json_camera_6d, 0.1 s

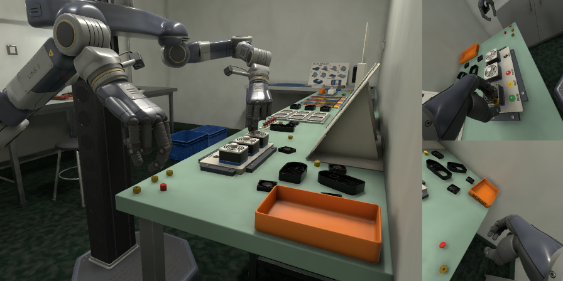R -112 35 511, -1 97 26, 88 13 -45, 23, tips 15 28 124, 24 66 126, 6 66 125, -10 40 66, -22 39 59. L 134 -46 941, 0 96 27, 12 -27 96, 17, tips 15 -30 125, 23 -63 125, 7 -62 125, -10 -40 66, -21 -39 60. Base. Camera 267, 0 -97 -26
{"right": {"position": [-0.112, 0.035, 0.511], "rotation": [0.468, -0.224, 0.855, 0.884, 0.127, -0.450], "gripper": 0.023, "thumb": [0.015, 0.028, 0.124], "index": [0.024, 0.066, 0.126], "middle": [0.006, 0.066, 0.125], "ring": [-0.010, 0.040, 0.066], "little": [-0.022, 0.039, 0.059]}, "left": {"position": [0.134, -0.046, 0.941], "rotation": [-0.993, -0.027, 0.116, 0.119, -0.266, 0.957], "gripper": 0.017, "thumb": [0.015, -0.030, 0.125], "index": [0.023, -0.063, 0.125], "middle": [0.007, -0.062, 0.125], "ring": [-0.010, -0.040, 0.066], "little": [-0.021, -0.039, 0.060]}, "base": [0.000, 0.000, 0.000]}

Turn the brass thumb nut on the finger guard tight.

{"right": {"position": [-0.111, 0.036, 0.511], "rotation": [0.468, -0.225, 0.855, 0.884, 0.128, -0.450], "gripper": 0.023, "thumb": [0.015, 0.028, 0.124], "index": [0.024, 0.066, 0.125], "middle": [0.006, 0.066, 0.125], "ring": [-0.010, 0.040, 0.066], "little": [-0.021, 0.039, 0.060]}, "left": {"position": [0.133, -0.046, 0.941], "rotation": [-0.989, 0.035, -0.147, -0.151, -0.262, 0.953], "gripper": 0.017, "thumb": [0.015, -0.031, 0.125], "index": [0.023, -0.064, 0.125], "middle": [0.007, -0.063, 0.126], "ring": [-0.010, -0.040, 0.065], "little": [-0.021, -0.039, 0.060]}, "base": [0.000, 0.000, 0.000]}
